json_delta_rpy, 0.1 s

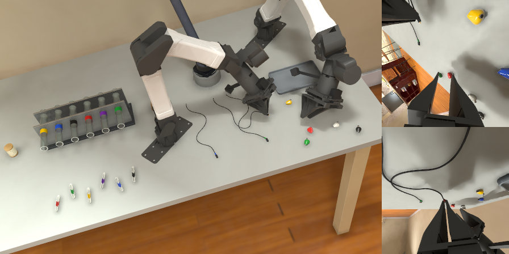R 288 -56 37, 65 7 -76, -12 99 0, 5. L 412 -5 45, 5 -61 -79, 41 73 -54, 28. Camera 829 -808 1126, -50 40 -77, 76 62 -17

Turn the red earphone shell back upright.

{"right": {"position": {"x": 0.4, "y": -4.2, "z": -0.4}, "rotation": {"roll": -0.2, "pitch": 0.2, "yaw": 6.6}, "grip": 0.00}, "left": {"position": {"x": 5.6, "y": -2.9, "z": -1.6}, "rotation": {"roll": 1.2, "pitch": -6.9, "yaw": -2.5}, "grip": 0.37}}
